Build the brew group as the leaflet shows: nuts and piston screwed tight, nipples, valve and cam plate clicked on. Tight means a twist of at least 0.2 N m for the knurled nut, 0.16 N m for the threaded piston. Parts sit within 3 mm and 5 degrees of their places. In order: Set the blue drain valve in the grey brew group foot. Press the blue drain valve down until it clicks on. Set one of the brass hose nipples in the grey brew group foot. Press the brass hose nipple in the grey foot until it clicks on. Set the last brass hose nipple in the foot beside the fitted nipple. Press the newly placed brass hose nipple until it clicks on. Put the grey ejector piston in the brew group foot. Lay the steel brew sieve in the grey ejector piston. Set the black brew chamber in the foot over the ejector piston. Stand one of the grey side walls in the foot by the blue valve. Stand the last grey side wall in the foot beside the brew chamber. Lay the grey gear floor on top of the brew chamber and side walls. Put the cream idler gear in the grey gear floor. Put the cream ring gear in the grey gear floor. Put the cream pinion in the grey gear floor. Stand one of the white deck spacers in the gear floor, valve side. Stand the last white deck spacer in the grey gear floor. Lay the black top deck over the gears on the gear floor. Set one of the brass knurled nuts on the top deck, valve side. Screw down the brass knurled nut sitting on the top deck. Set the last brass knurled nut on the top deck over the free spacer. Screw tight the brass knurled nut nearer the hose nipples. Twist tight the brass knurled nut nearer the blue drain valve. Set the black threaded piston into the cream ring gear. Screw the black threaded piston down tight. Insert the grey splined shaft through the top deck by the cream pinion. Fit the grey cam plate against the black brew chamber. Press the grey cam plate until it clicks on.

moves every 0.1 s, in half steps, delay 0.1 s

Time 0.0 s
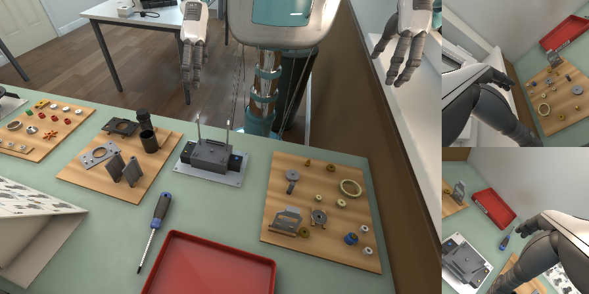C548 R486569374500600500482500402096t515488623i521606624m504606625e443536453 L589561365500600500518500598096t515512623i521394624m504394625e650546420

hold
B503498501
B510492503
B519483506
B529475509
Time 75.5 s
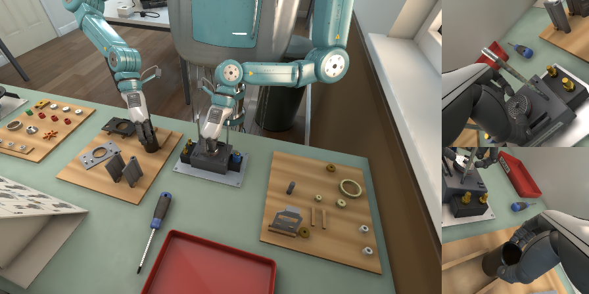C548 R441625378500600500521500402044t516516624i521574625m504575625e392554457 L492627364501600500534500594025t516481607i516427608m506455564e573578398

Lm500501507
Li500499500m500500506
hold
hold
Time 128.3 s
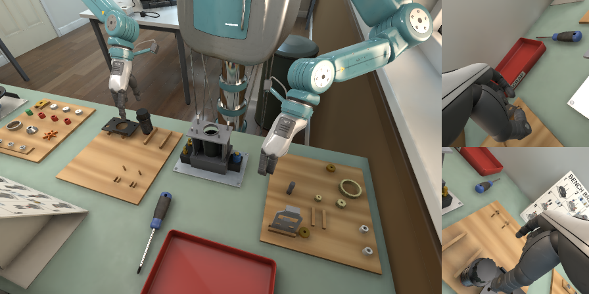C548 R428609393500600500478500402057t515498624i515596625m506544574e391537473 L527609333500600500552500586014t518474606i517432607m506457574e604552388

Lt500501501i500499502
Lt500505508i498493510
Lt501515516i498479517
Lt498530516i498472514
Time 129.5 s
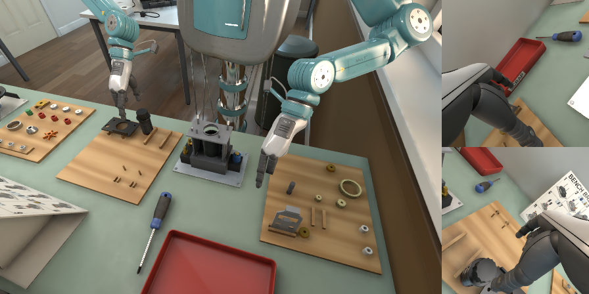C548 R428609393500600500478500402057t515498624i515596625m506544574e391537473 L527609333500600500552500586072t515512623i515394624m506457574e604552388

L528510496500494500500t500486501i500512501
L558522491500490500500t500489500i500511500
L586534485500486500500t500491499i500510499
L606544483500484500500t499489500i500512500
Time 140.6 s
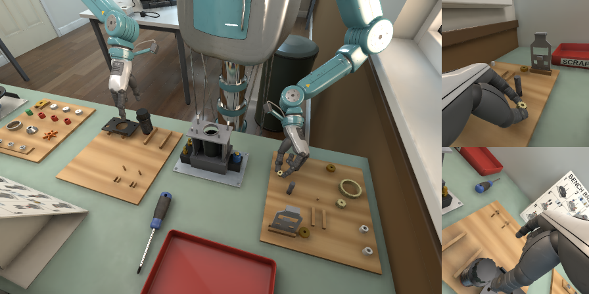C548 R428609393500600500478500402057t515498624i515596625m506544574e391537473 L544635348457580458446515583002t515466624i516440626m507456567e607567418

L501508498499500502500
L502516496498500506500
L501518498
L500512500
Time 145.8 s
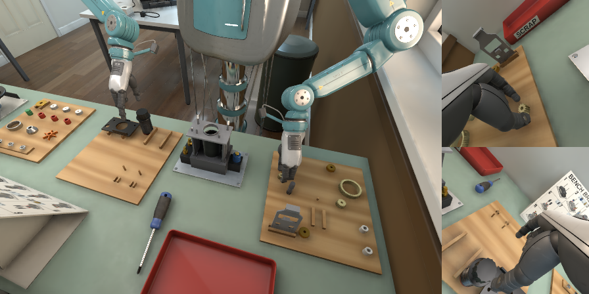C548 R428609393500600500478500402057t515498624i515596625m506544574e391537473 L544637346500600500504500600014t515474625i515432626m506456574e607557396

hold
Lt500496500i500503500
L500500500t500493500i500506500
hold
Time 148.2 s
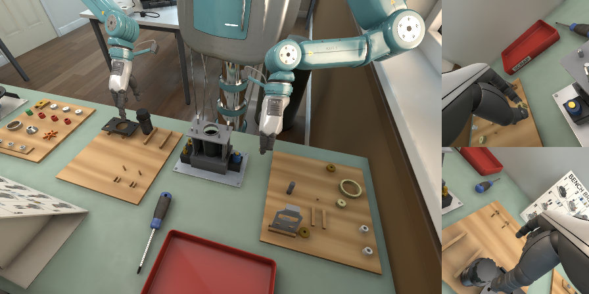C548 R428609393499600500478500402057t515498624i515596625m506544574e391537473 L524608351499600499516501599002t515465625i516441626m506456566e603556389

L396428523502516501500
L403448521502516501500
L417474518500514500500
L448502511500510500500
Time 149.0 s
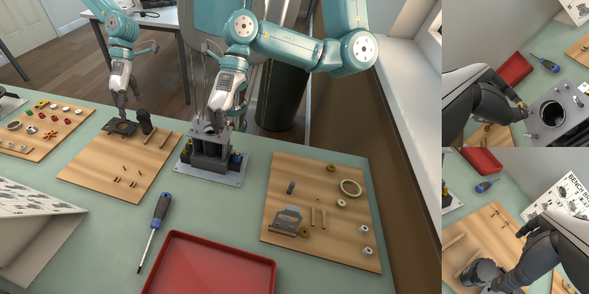C548 R428609393499600500478500402057t515498624i515596625m506544574e391537473 L497597356500600500530500595002t515465625i516441626m506456566e577564383

hold
L501506503
L500514504
L499516502
L497516501
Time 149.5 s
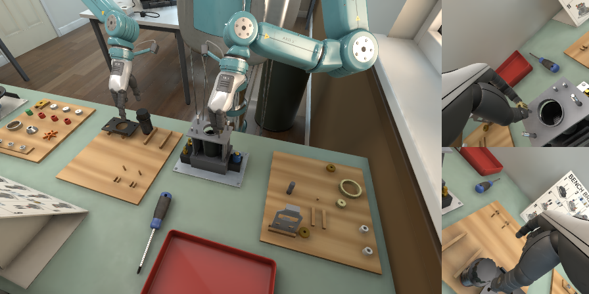C548 R428609393500600500478500402057t515498624i515596625m506544574e391537473 L497599357500600500530500595002t515465625i516441626m506456566e577564383

L500514500
L500510500
hold
L500502500
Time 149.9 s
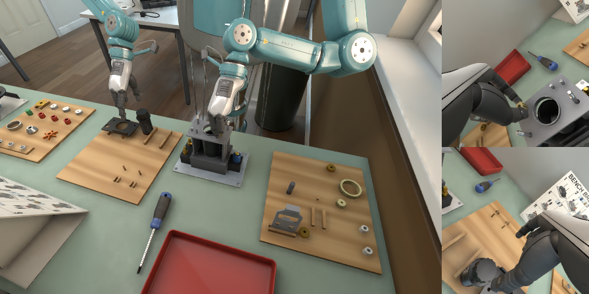C548 R428609393500600500478500402057t515498624i515596625m506544574e391537473 L497601357500600500530500595002t515465625i516441626m506456566e578565384

hold
hold
L500506500
L500512500
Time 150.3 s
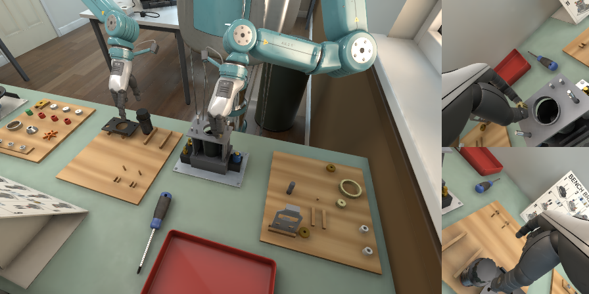C548 R428609393500600500478500402057t515498624i515596625m506544574e391537473 L497602357500600500530500595002t515465625i516441626m506456566e578565384

L500512500
hold
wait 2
Lt501496499i501504499
L500498500t500501500i500501500
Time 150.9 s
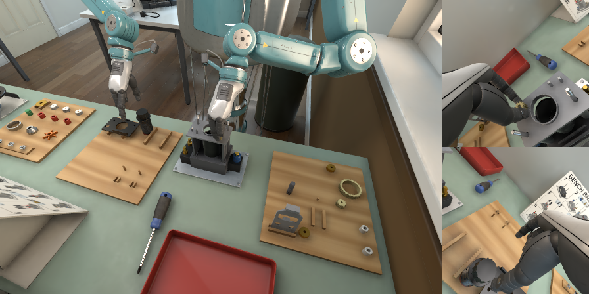C548 R428609393500600500478500402057t515498624i515596625m506544574e391537473 L497604357500600500530500595002t515465625i516441626m506456566e578565385

Li500499500
Lt500501500i500498500
L500500500t500502500i500498500
Lt500503500i499497500
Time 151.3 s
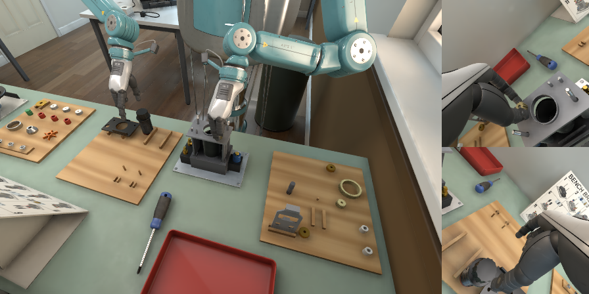C548 R428609393500600500478500402057t515498624i515596625m506544574e391537473 L497603357500600500530500595004t515467625i516439626m506456566e578565385

Lt500505499i499495499m500500502
Li500497499m500501505
Lt500502499m500500505
Lm500500505
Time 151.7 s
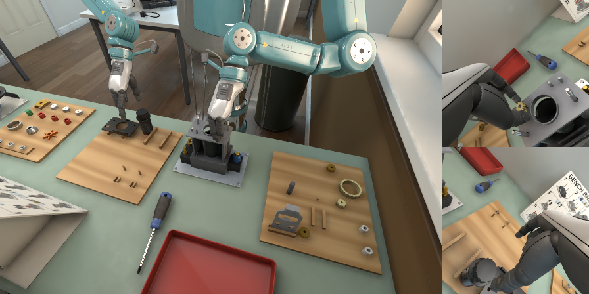C548 R428609393500600500478500402057t515498624i515596625m506544574e391537473 L497603357500600500530500595011t515472624i515435625m506457570e578565385

Lm500500502
Lm500500502
L500490500m500500502
L500476500
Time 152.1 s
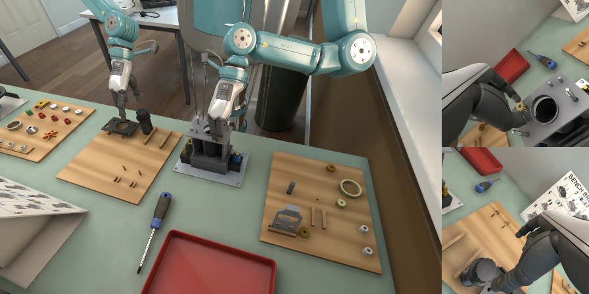C548 R428609393500600500478500402057t515498624i515596625m506544574e391537473 L497603357500600500530500595011t515472624i516435625m506457573e578565385

L503454499e497486481
L507426499500498500500e495480474
L529424492500492500500t500506500i500494500e509478478
L564444485500482500500t500512500i500488500e539478490
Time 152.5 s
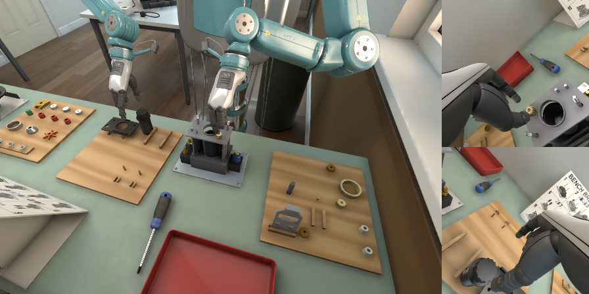C548 R428609393500600500478500402057t515498624i515596625m506544574e391537473 L498594357500600500530500595011t515472624i516435625m506457574e577563382

L595476478500474500500t500516500i500484500e572476503
L615506473500472500500t500518500i500482500
L620528471500472500500
L617540472501474498500
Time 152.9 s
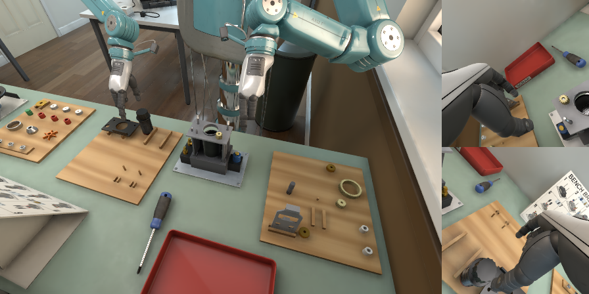C548 R428609393500600500478500402057t515498624i515596625m506544574e391537473 L516587352499600500514501599035t515487624i516418626m506457574e591557382

L615548473501474498500
L615554473500474500500e585436530
L613556472500476500500
L613558472500476500500
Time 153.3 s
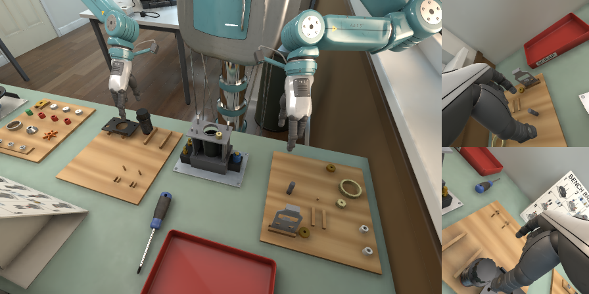C548 R428609393500600500478500402057t515498624i515596625m506544574e391537473 L541597347499600500494500600045t515494624i516412625m506457574e611546389

L610560473500476500500
L607562475498476499500
L607564475498476499500
L607566475501476498500
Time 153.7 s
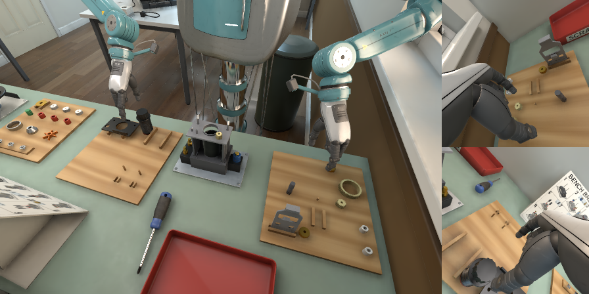C548 R428609393500600500478500402057t515498624i515596625m506544574e391537473 L564610341499600500477500597045t515495624i516411625m506457574e621534393

L603564475501476498500
L593564479500476500500e501510509
L571556484498480499500e497518507
L545540490498486499500e494524509
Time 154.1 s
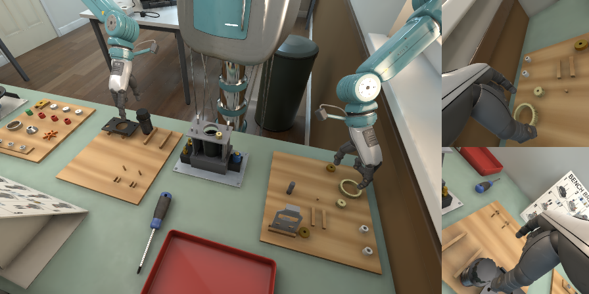C548 R428609393500600500478500402057t515498624i515596625m506544574e391537473 L586624336499600500460499592045t515495624i516411625m506457574e623533395

L521524496
L507510499500498500500
hold
hold
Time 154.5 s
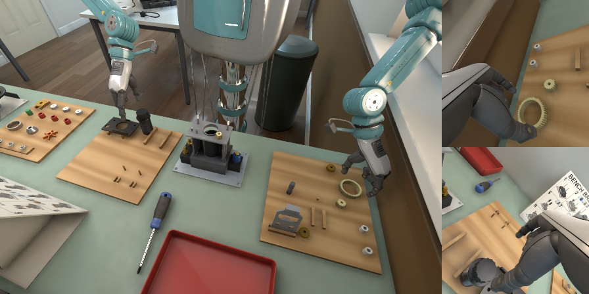C548 R428609393500600500478500402057t515498624i515596625m506544574e391537473 L592630334499600500454500589045t515495624i516411625m506457574e623536397

L497514501501500498500
L497530503
L498538504
L499536502
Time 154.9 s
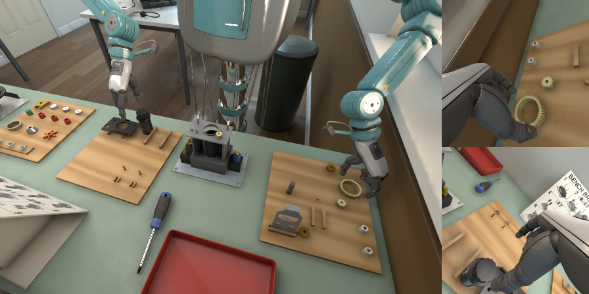C548 R428609393500600500478500402057t515498624i515596625m506544574e391537473 L592633335500600500454500589045t515495624i516411625m506457574e621540397

L500522500
hold
L500500500
Lt500495500i500503500
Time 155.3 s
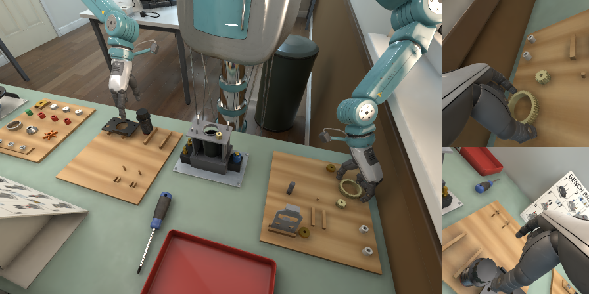C548 R428609393500600500478500402057t515498624i515596625m506544574e391537473 L592638335500600500454500589045t515494624i516412625m506457574e620544399

Lt500493500i500505500
hold
Lt500495500i499505500
Li499505500
Lt500497500i500505500
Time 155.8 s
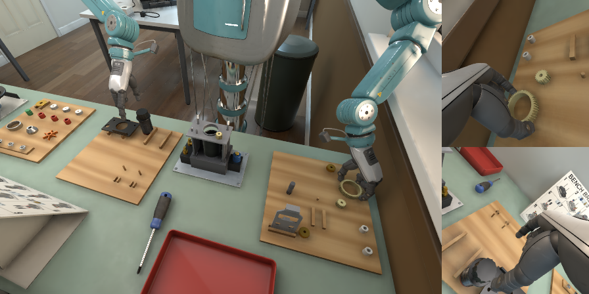C548 R428609393500600500478500402057t515498624i515596625m506544574e391537473 L592638335500600500454500589036t515488624i515417625m506457574e620544399

Lt500498500i500502500m500500499
Lt500496500i501504500m500500497
hold
Lt501494500i501505500m500500497
Lm500500497
Li500506500m500500497
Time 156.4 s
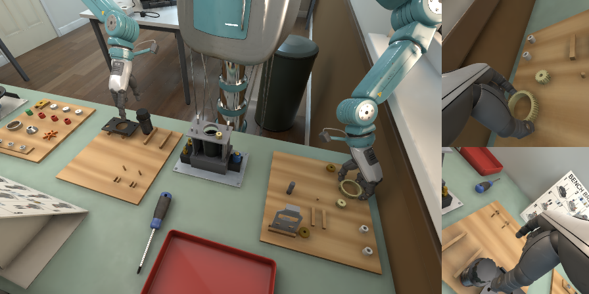C548 R428609393500600500478500402057t515498624i515596625m506544574e391537473 L592638335500600500454500589034t515487624i515418626m506457571e620544399

Lt500495500m500500497
L500498500m500500497
L500486500
L493470501
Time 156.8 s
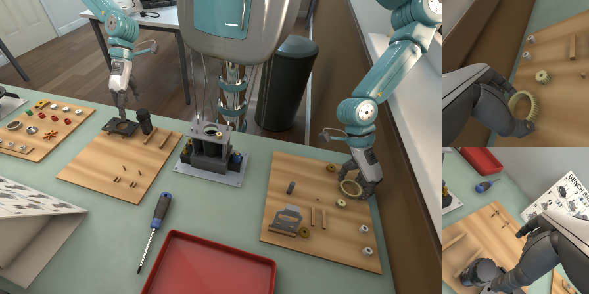C548 R428609393500600500478500402057t515498624i515596625m506544574e391537473 L592638335500600500454500589034t515487625i515419626m506456567e620544399

L468456509500510500500
L442444515500520500500
L417438523500526500500
L402434529500528500500
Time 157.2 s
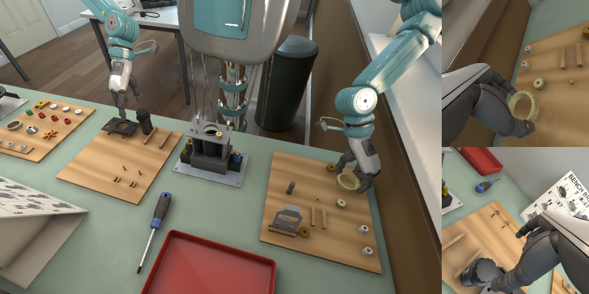C548 R428609393499600500478500402057t515498624i515596625m506544574e391537473 L586629336500600500461500592034t515487625i515419626m506456566e622538397

L395434531500530500500
L393436530502528501500e485510483
L390438531502528501500
L390440531502528501500
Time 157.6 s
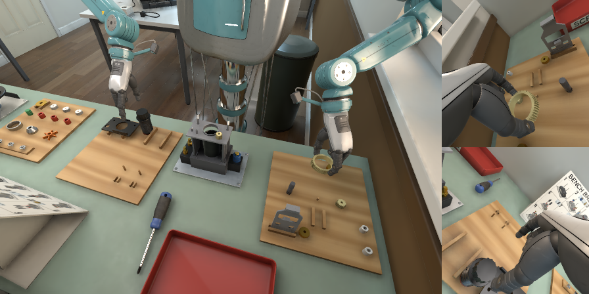C548 R428609393499600500478500402057t515498624i515596625m506544574e391537473 L564615343500600500481500598034t515487625i515419626m506456566e621537394

L390442533500528500500
L388442532500528500500
L388444532500528500500
L388448532502528501500e421552470
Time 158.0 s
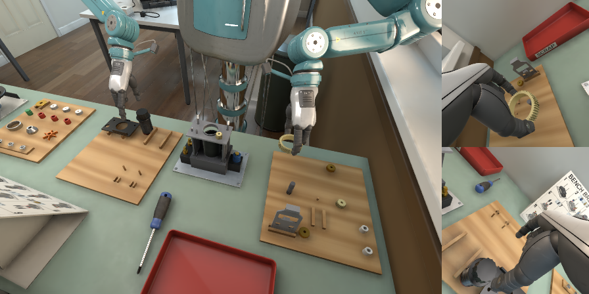C548 R428609393499600500478500402057t515498624i515596625m506544574e391537473 L540602350501600500501500600034t515487625i515419626m506456566e612548391

L385452533502528501500e410548466
L383456532500530500500
L381466534500532500500
L382478534502532501500
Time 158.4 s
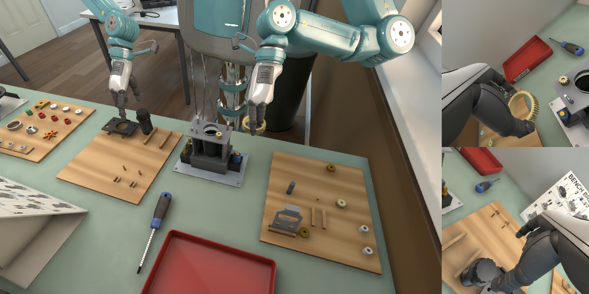C548 R428609393499600500478500402057t515498624i515596625m506544574e391537473 L516592357501600500522500597034t515487625i515419626m506456566e593559385

L397506531502532501500
L417532524499528502500
L451540515499516502500
L481536505
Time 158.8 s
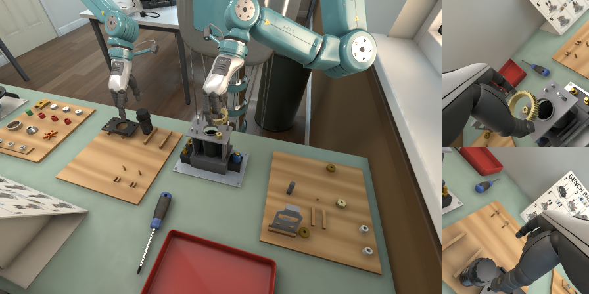C548 R428609393499600500478500402057t515498624i515596625m506544574e391537473 L494592363501600500544499590034t515487625i515419626m506456566e575564383

L497524501
hold
hold
L501500498500502500500
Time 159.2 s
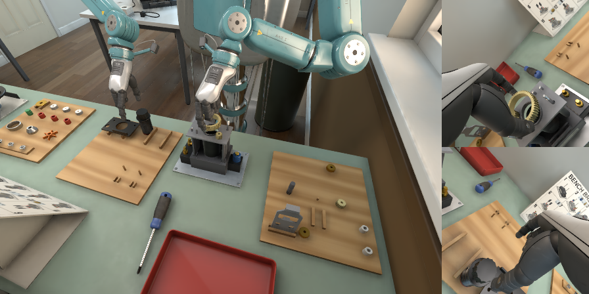C548 R428609393500600500478500402057t515498624i515596625m506544574e391537473 L491597364501600500546500589034t515487625i515419626m506456566e574566384

Le505494493
hold
hold
L501506503t499495499m500499500
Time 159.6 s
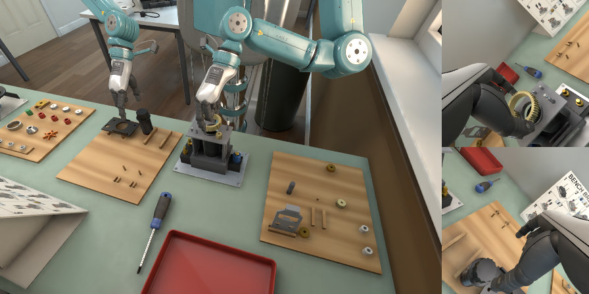C548 R428609393500600500478500402057t515498624i515596625m506544574e391537473 L491597364501600500547500588034t515487625i515419626m506456566e575565383

L501512503
L501514503
L502514501
L500514500
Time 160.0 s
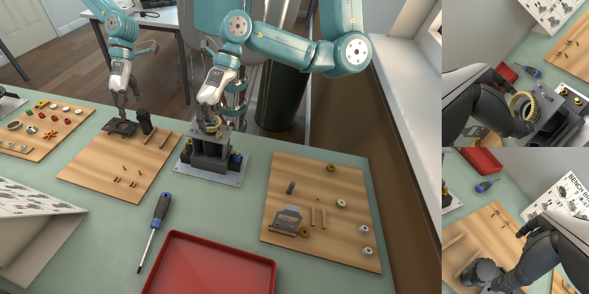C548 R428609393500600500478500402057t515498624i515596625m506544574e391537473 L492599364501600500547500588034t514487624i515419626m506456566e575566384

L500514500
L499514502
L500514500
L500510500
